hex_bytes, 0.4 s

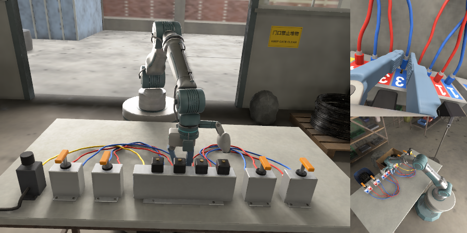R 57 521 733, 0 100 0, 100 0 0, 13. Base. Camera 1369, 2 40 91, 100 -4 0

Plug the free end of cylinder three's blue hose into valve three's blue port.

7587FE7FF7F57E27FEECD800800800
